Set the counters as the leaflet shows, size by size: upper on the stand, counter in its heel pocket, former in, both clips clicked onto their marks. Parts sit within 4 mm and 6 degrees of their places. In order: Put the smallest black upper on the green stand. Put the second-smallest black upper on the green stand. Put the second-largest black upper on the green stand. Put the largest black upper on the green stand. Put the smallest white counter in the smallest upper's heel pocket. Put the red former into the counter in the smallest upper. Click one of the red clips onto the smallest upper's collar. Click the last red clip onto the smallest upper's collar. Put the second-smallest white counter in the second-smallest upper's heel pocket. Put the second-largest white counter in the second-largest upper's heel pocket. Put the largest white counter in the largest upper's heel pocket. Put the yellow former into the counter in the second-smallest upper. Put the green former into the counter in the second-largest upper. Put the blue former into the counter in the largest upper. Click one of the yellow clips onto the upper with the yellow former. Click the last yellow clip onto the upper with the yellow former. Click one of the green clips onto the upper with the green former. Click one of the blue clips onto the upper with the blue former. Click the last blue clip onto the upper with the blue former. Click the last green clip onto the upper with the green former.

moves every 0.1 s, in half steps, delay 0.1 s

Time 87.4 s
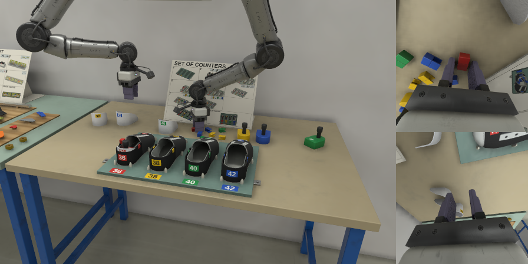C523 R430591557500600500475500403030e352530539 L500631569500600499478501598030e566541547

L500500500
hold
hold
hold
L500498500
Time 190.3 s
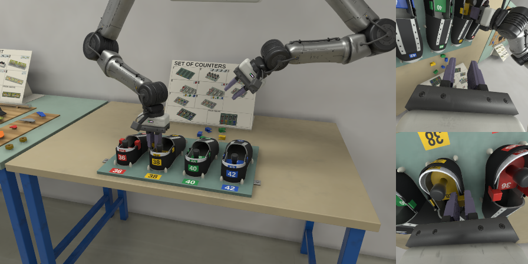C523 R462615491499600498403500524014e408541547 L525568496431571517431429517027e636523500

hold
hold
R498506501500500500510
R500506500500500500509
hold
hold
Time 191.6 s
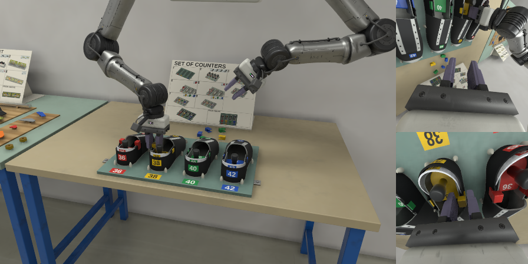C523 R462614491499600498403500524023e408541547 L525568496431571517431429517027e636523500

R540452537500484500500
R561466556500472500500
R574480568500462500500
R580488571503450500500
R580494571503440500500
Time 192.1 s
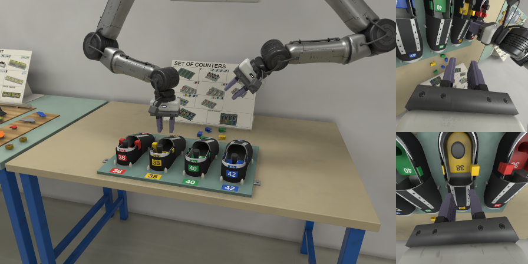C523 R475603504500600497400500501030e409542550 L525568496431571517431429517027e636523500

R577500568500432500500e525514483
R570502566500428500500
R566504562501426502500
R568506563503428500500
R572510565503428500500
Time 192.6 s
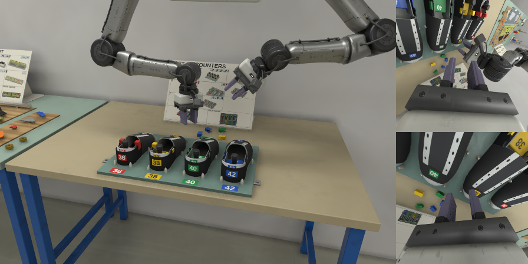C523 R494604522500600498419499441030e418546545 L525568496431571517431429517027e636523500

R574514568501430502500
R577518571501438502500e564522479
R577522571503448500500
R573532566500460500500
R565542560500470500500
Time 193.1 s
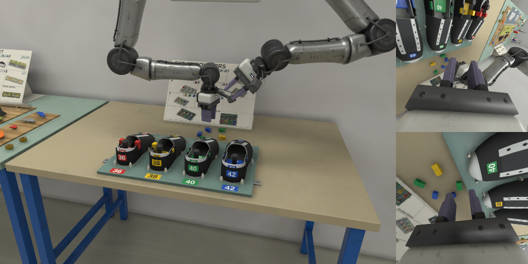C523 R512608539500600500460500409030e431550541 L525568496432571517431429517027e636523500

R542550540502482499500
R519548516502490499500
R501530502
hold
hold
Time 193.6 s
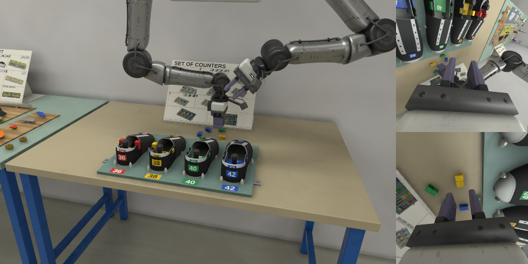C523 R521619547500600500475500403030e442553543 L525568496431571517431429517027e636523500

hold
hold
R501522502500504500500
R501542504500508500500
R501550504e517502501
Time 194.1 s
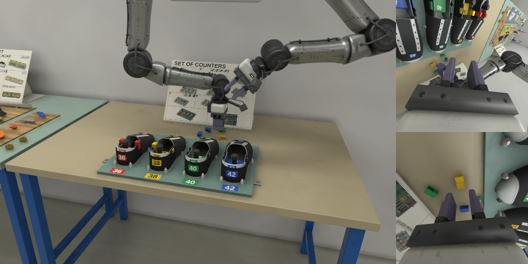C523 R521623548500600500472500404030e443553544 L525568496431571517431429517027e636523500

R501548502500504500500
R500538497
R500526500
R498514501
hold
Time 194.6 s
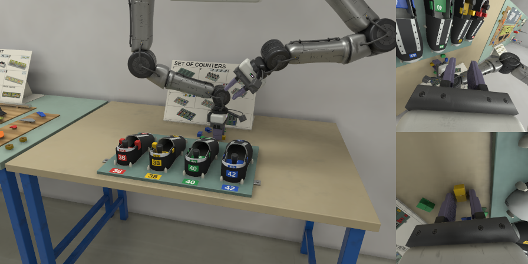C523 R521631548500600500470500404030e446553544 L525568496431571517431429517027e636523500

hold
R500500500500500500470
hold
hold
hold
hold
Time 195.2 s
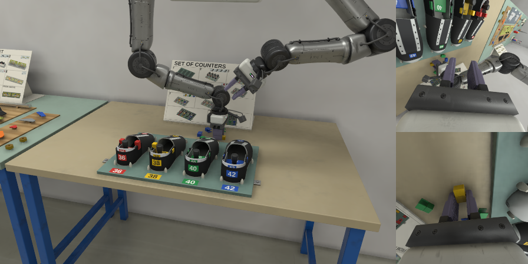C523 R521632548500600500470500404018e446553544 L525568496431571517431429517027e636523500

hold
R500498500
R500490500
R500480500
R500470500
R500462500
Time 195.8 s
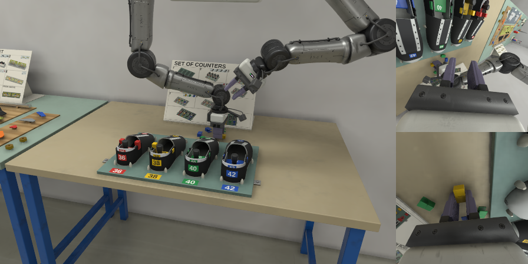C523 R521630548500600500470500404018e446553544 L525568496431571517431429517027e636523500

R502462499
R502468499
R500482500
hold
hold
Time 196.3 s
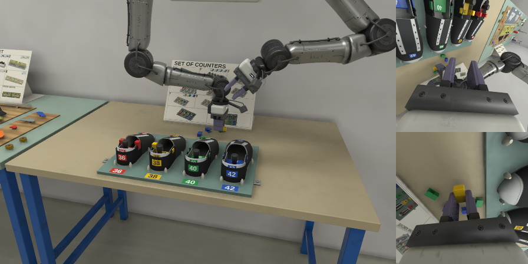C523 R521621548500600500470500404018e443553545 L525568496431571517431429517027e636523500

R500500500
R499496496
R488482474498498494500e473496478
R476470447495498485500e449492465
R467460428493498477500e426484460
R467456425491498468500
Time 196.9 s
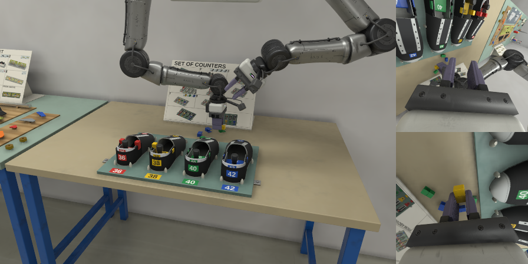C523 R519618543505600498471500404018e438552541 L525568496431571517431429517027e636523500

R473458431490498464500
R478464440489498462500
R483468446489498462500
R483468449489498462500 L498502501
R480466446489498462500 L485518505
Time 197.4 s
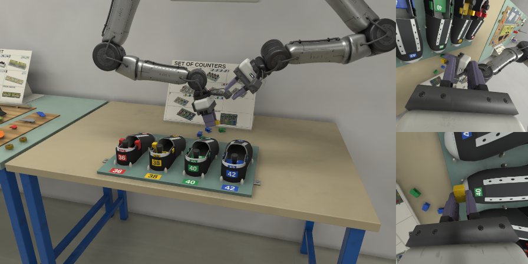C523 R512607524538592490473500404018e414543533 L525568496431571517431429517027e636523500

R477464443489498462500 L468534509
R471458433490498464500e439456468 L454548514
R466452427491498468500e441452459 L451550513
R468454430493498474500 L455546509
R476466444496498483500 L465538509
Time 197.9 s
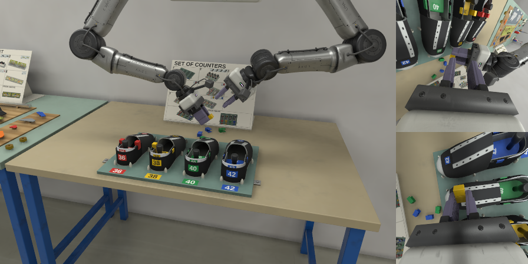C523 R506597509563576484475500403018e401535527 L516577498431571517432429517027e628531503

R487482469 L482522507
hold
hold
R503500500
hold
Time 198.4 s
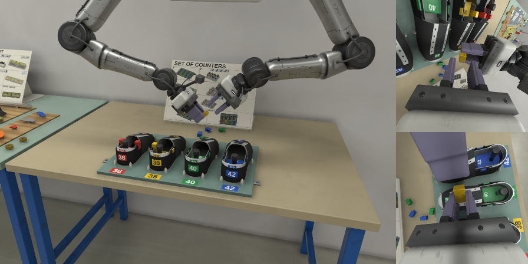C523 R503592501569571483476500403018e396530523 L512582499431571517431429517027e623535505

hold
hold
L487512503502500499500
L474524504
L468526506
L475522505
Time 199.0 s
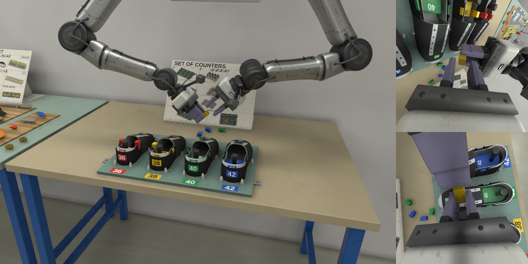C523 R503592501569571483476500403018e396530523 L509584500432571518431430517027e620538505

R500500500 L488514505
hold
L500500500
L500498500500500500473
hold
